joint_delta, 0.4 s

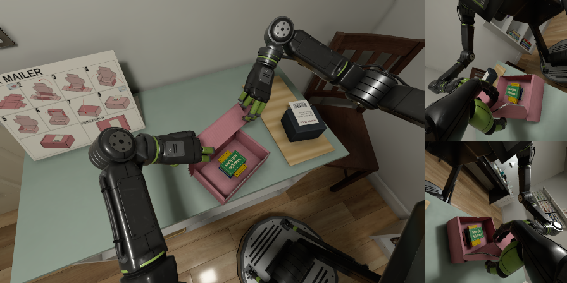R joints 62 25 -40 65 99 -99 -101, 536 -115 994, 19 32 -93, -64 76 14, 50, tips 15 14 124, 24 78 126, 6 79 126, -10 40 66, -21 39 59. L joints 64 26 -44 64 102 -98 -102, 537 116 991, 18 -32 -93, 64 75 -13, 51, tips 15 -17 124, 24 -82 126, 6 -83 125, -10 -41 61, -22 -40 56. Torso joints 452. Base. Camera 344 233 1471, 35 -35 -87, -71 -71 0

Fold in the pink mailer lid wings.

R461532504619450591701502t500499500i500501500m500503500r500500500l500500500 L462535505619453598700501t500503500i500502500m500502501r500500501l501501502 B500500500
